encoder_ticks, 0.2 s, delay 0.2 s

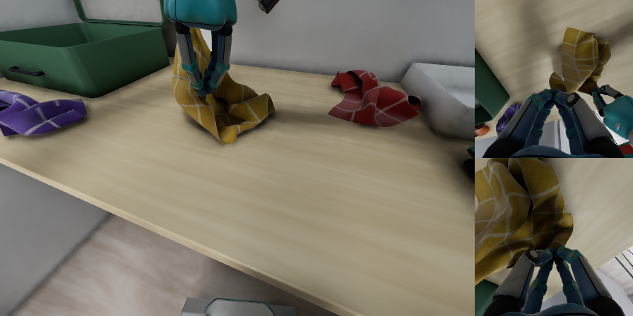R joints 103 15 -92 80 -77 67 107, 427 75 896, 3 9 -100, -91 42 1, 0, tips 0 -5 122, 5 0 123, 0 7 127, -7 0 127. L joints 108 39 -96 67 -65 83 -37, 561 146 1010, 0 0 -100, 13 -99 0, 0, tips 0 5 125, 4 0 124, 0 -5 121, -9 0 124. Torso joints 403. Base. Head 4 44. Camera 159 5 998, 72 5 -70, 7 -100 0
3225,2219,1004,2955,1172,2816,3268,0,0,-5,122,5,0,123,0,7,127,-7,0,127,3276,2493,957,2812,1311,2993,1631,0,0,5,125,4,0,124,0,-5,121,-9,0,124,403,0,0,2048,2092,2549

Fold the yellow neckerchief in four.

3228,2240,1005,2980,1172,2823,3241,0,0,7,115,-16,0,109,0,-20,108,22,0,109,3276,2493,957,2812,1311,2994,1631,0,0,-27,98,-33,0,85,0,27,91,30,0,87,403,0,0,2048,2093,2549
